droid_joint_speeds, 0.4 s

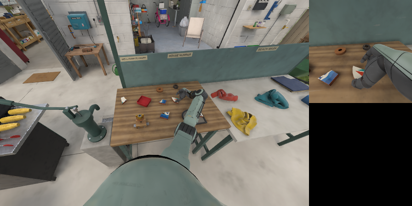R joints 35 46 50 44 -71 -12, 783 -264 52, 16 58 -80, 97 -26 0, 48, tips 20 10 149, 19 102 150, 8 53 89, -13 48 80. Torso joints 610. Base. Camera 109 -6 739, 67 -5 -74, -7 -100 0

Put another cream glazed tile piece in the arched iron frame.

[0.00, 0.01, -0.04, 0.01, 0.01, -0.02, 0.59, 0.000, 0.000, 0.000, 0.000, 0.000, 0.000, 0.000, 0.000, 0.000, 0.000, 0.000, 0.000, 0.000, 0.000, 0.000, 0.000]
